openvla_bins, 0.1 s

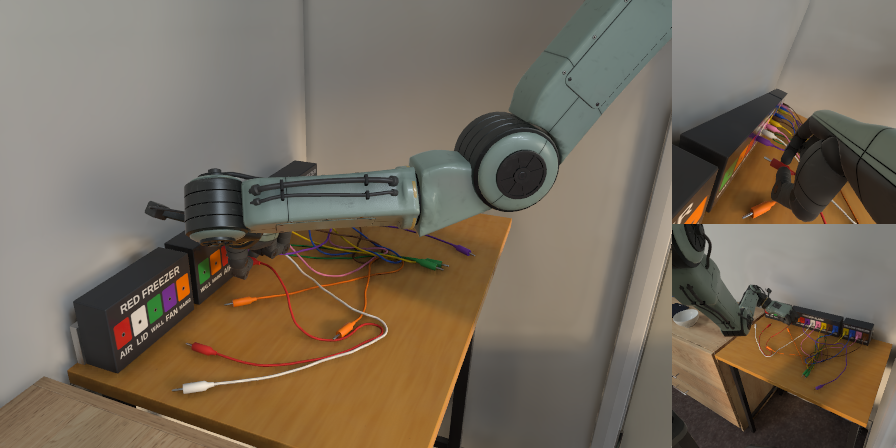R -131 62 908, -11 70 70, 39 -62 68, 0, tips 23 43 129, 25 67 131, 8 54 77, -14 51 68. Camera 494, 0 -91 -41

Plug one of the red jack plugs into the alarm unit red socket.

129 128 136 132 127 126 0 128 128 128 128 128 128 128 128 128 128 128 128
